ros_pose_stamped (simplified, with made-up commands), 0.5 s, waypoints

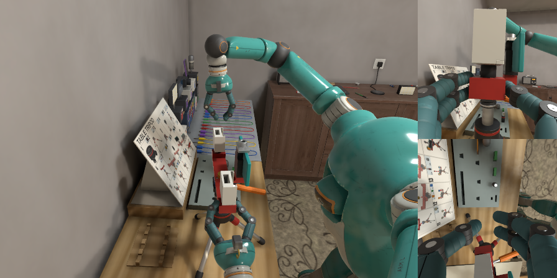R 475 -245 361, -9 0 -100, -99 -7 9, 15, tips 0 -16 145, 12 15 146, -12 16 146. L 442 125 276, 18 -92 34, -98 -19 0, 35, tips 0 27 145, 12 -26 146, -12 -25 146. Base. Camera 453 655 747, 6 -88 -47, -100 -8 1
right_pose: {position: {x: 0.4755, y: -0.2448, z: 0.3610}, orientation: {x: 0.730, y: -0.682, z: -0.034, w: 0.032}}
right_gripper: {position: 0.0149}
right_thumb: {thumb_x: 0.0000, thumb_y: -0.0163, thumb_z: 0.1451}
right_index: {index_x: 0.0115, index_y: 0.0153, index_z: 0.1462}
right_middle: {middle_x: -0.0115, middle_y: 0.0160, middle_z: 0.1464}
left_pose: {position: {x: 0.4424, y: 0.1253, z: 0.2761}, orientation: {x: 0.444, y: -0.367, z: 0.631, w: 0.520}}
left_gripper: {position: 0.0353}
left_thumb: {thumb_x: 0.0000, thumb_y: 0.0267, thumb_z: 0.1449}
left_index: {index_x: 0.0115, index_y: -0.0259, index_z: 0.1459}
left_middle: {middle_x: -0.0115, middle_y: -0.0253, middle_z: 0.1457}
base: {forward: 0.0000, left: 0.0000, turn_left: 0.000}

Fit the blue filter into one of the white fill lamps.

right_pose: {position: {x: 0.4829, y: -0.3452, z: 0.2883}, orientation: {x: 0.718, y: -0.694, z: -0.037, w: 0.035}}
right_gripper: {position: 0.0154}
right_thumb: {thumb_x: 0.0000, thumb_y: -0.0167, thumb_z: 0.1450}
right_index: {index_x: 0.0115, index_y: 0.0155, index_z: 0.1462}
right_middle: {middle_x: -0.0115, middle_y: 0.0165, middle_z: 0.1464}
left_pose: {position: {x: 0.4430, y: 0.1240, z: 0.2755}, orientation: {x: 0.446, y: -0.366, z: 0.630, w: 0.520}}
left_gripper: {position: 0.0207}
left_thumb: {thumb_x: 0.0000, thumb_y: -0.0082, thumb_z: 0.1290}
left_index: {index_x: 0.0115, index_y: 0.0011, index_z: 0.1359}
left_middle: {middle_x: -0.0115, middle_y: 0.0037, middle_z: 0.1329}
base: {forward: 0.0000, left: -0.0001, turn_left: 0.000}
